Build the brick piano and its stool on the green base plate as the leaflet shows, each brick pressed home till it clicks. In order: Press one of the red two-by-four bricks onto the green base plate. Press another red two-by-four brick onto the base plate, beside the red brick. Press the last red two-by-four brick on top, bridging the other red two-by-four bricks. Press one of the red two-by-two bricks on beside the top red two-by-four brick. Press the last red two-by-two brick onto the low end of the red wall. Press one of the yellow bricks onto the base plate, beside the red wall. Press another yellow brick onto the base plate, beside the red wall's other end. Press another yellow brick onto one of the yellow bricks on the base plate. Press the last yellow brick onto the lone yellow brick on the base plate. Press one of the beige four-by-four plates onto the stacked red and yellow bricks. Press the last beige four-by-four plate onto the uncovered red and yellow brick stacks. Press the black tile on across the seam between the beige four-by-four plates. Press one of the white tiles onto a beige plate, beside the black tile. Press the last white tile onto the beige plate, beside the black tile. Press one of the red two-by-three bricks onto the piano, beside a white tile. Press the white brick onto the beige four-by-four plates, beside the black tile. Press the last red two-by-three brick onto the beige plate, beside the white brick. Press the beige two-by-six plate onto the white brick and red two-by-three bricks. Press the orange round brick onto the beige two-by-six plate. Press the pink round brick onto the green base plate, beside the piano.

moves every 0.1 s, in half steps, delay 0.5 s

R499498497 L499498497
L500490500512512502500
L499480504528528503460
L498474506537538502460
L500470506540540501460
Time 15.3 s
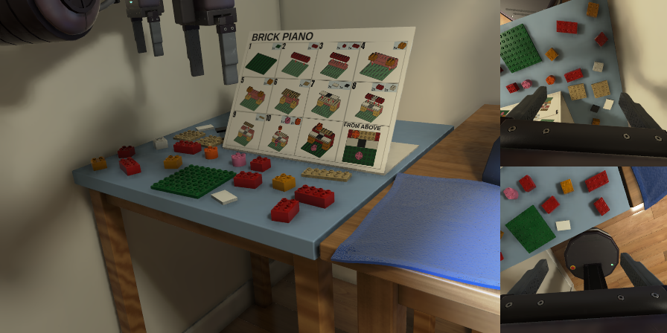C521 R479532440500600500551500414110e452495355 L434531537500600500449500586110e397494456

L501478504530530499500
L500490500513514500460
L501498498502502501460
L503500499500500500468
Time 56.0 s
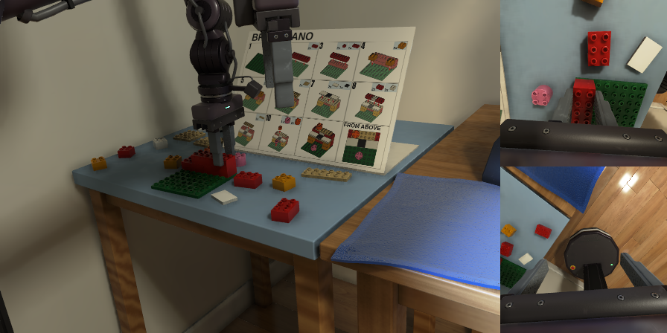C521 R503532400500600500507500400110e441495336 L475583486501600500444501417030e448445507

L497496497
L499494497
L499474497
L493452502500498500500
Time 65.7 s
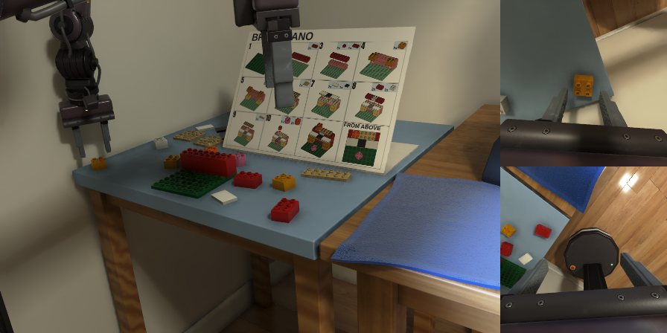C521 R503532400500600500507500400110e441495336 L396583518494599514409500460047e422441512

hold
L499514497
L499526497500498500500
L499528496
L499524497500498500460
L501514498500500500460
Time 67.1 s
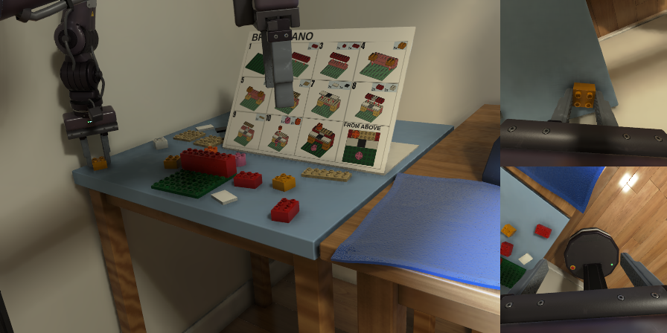C521 R503532400500600500507500400110e441495336 L397589519494599513409500458030e423448510

L546486475502462501500
L549490472500452500500
L550492470500446500500
L549492472500438500500
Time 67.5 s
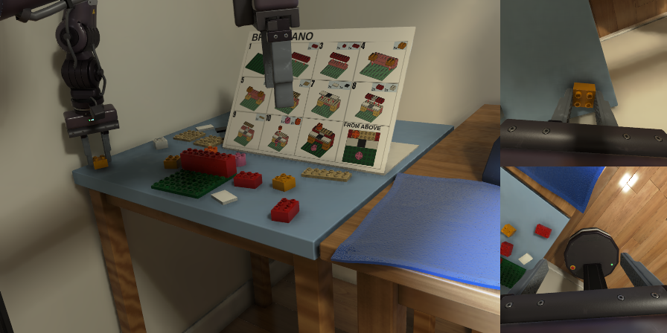C521 R503532400500600500507500400110e441495336 L398588518493599513411500454030e423447510

L550494470500428500500
L548494470500422500500
L551492468500418500500
L551492468500416500500
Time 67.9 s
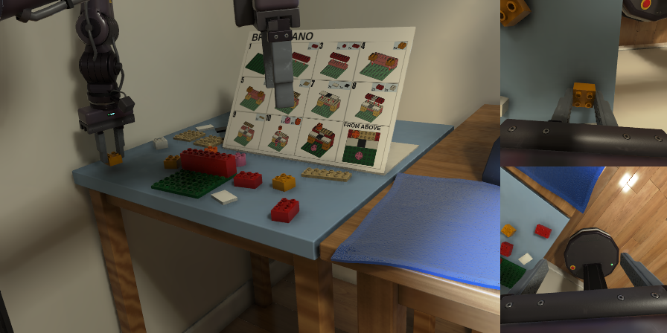C521 R503532400500600500507500400110e441495336 L409585512489599510430500429030e424441512

L552492471500416500500
L552494471500420500500
L552494471500424500500
L550492470502434501500
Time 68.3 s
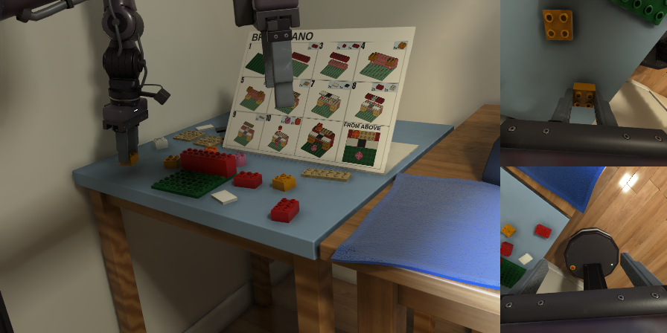C521 R503532400500600500507500400110e441495336 L421584505485599502486500401030e425440513

L551492468500442500500
L552494469500450500500
L551494473500456500500
L543492478500466500500
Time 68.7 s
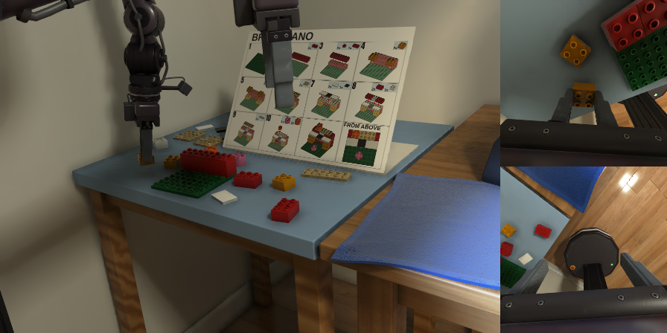C521 R503532400500600500507500400110e441495336 L432583500486599494538500408030e426440513

L534494482500478500500
L516496489501488498500
L504498495
hold
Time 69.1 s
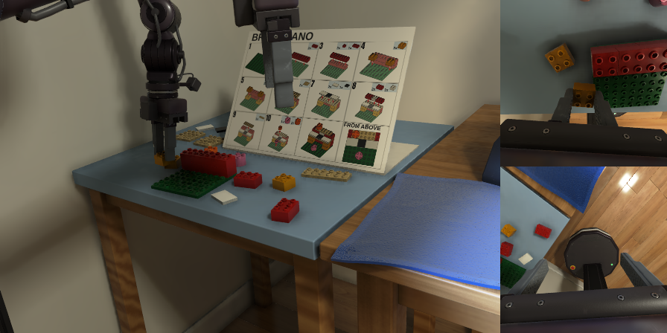C521 R503532400500600500507500400110e441495336 L443581494490599489573500432030e427441512

hold
L501502503
L504506508
L504510508
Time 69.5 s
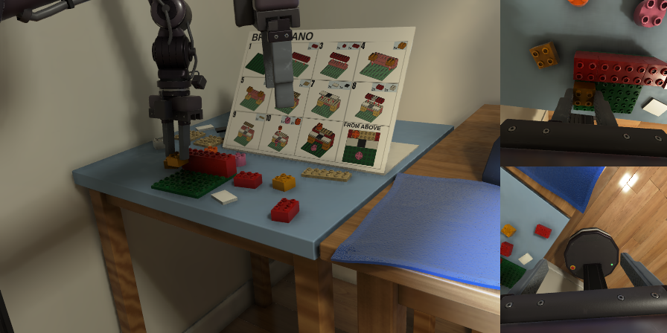C521 R503532400500600500507500400110e441495336 L449581491492599487583500444030e429442512

L503514505
L501516503
L499514502
L499510502
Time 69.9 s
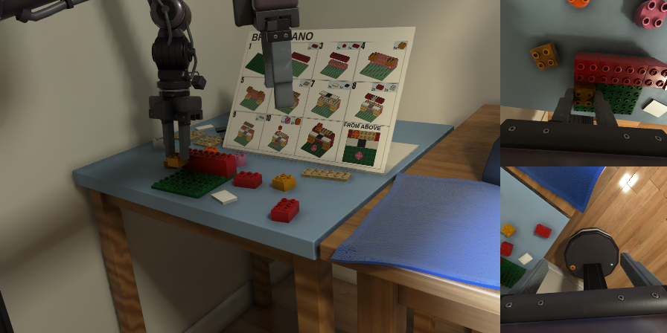C521 R503532400500600500507500400110e441495336 L450581492492599487583499444030e429442512

L498510499
L499512497
L499516497e515514492
L499520497
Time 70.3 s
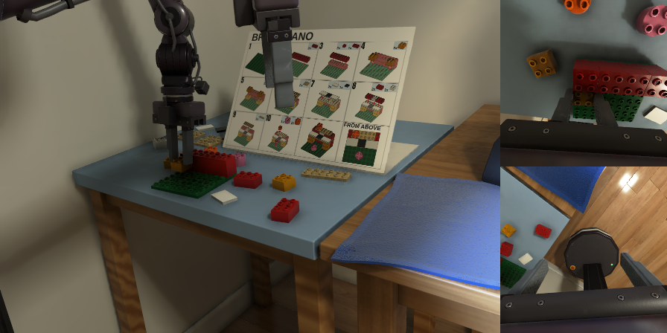C521 R503532400500600500507500400110e441495336 L451585493492599487582499443030e430445511

L499522497
hold
hold
L499516497
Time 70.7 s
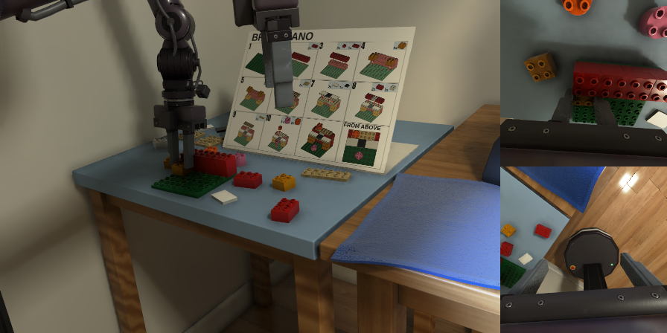C521 R503532400500600500507500400110e441495336 L451587493492599488582500443030e431447510

L499510497
L499508497
hold
hold
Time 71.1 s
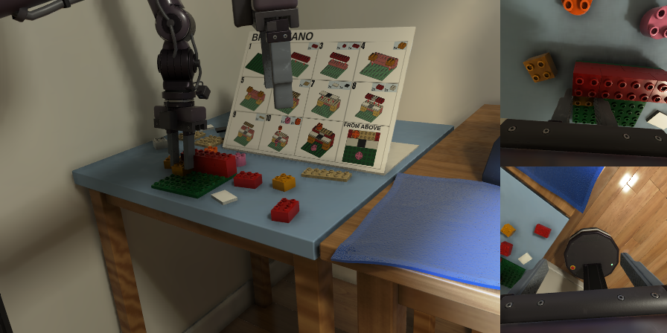C521 R502532400500600500507500400110e441494337 L451587493492599487582500443030e432447510

hold
L499504497500500500513
L499500497500500500517
hold
